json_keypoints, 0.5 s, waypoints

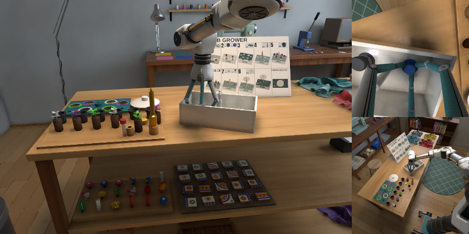R 559 -488 21, 0 1 -100, 72 70 1, 29, tips 0 -23 197, 17 10 198, -15 12 197. Base. Camera -301 -303 408, 91 -9 -41, -11 -99 -2
{"arm": {"points": [558.9, -488.9, 141.2, 541.3, -504.8, 21.0, 576.2, -470.9, 21.3], "thumb": [0.0, -22.6, 196.9], "index": [17.3, 10.4, 197.7], "middle": [-14.9, 12.3, 197.4]}, "base": [0.0, 0.0, 0.000]}

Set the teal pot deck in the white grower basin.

{"arm": {"points": [561.1, -489.3, 174.2, 538.8, -509.2, 54.1, 583.7, -469.4, 54.2], "thumb": [0.0, -26.9, 199.1], "index": [23.4, 13.7, 199.6], "middle": [-22.9, 14.5, 199.2]}, "base": [-0.1, 0.0, 0.000]}
